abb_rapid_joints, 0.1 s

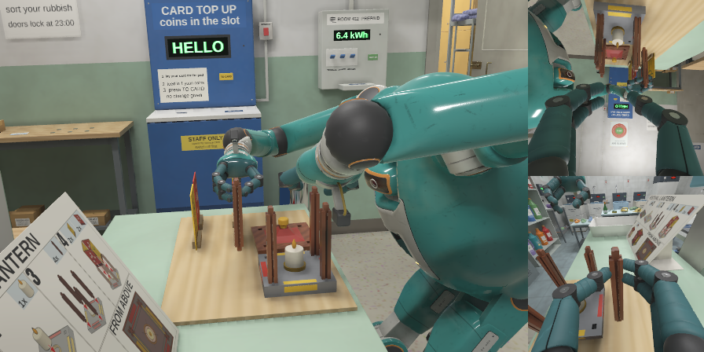R joints 79 50 -47 110 106 -33 55, 486 87 189, 6 97 -24, 100 -6 1, 11, tips 0 -14 144, 12 14 146, -12 14 146. L joints 93 123 -73 113 -9 72 -2, 372 294 260, 2 -87 -49, 100 2 0, 31, tips 0 25 145, 12 -24 147, -12 -24 147. Torso joints 387. Base. Camera 512 952 464, -9 -96 -27, -99 10 -3
T_ROB_R: MoveAbsJ [78.5,50.5,-46.6,109.7,106.2,-32.8,55.1], vmax, fine, tool0;
T_ROB_R: g_MoveTo 11.3;
T_ROB_R: Set_thumb [0.0,-13.9,143.9];
T_ROB_R: Set_index [11.5,14.4,146.3];
T_ROB_R: Set_middle [-11.5,14.5,146.3];
T_ROB_L: MoveAbsJ [92.8,123.0,-72.9,113.3,-9.1,72.0,-2.0], vmax, fine, tool0;
T_ROB_L: g_MoveTo 31.4;
T_ROB_L: Set_thumb [0.0,24.5,145.1];
T_ROB_L: Set_index [11.5,-24.1,146.8];
T_ROB_L: Set_middle [-11.5,-23.9,146.7];
Set_torso [387.0];
Set_base [0.0,0.0,0.0];

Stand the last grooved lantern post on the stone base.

T_ROB_R: MoveAbsJ [69.3,52.4,-44.1,118.3,105.7,-26.7,52.7], vmax, fine, tool0;
T_ROB_R: g_MoveTo 0.0;
T_ROB_R: Set_thumb [0.0,14.7,127.0];
T_ROB_R: Set_index [11.5,-11.6,134.1];
T_ROB_R: Set_middle [-11.5,-10.8,133.8];
T_ROB_L: MoveAbsJ [92.8,122.9,-72.9,113.3,-9.1,72.1,-1.9], vmax, fine, tool0;
T_ROB_L: g_MoveTo 31.3;
T_ROB_L: Set_thumb [0.0,24.3,145.1];
T_ROB_L: Set_index [11.5,-24.2,146.8];
T_ROB_L: Set_middle [-11.5,-23.8,146.6];
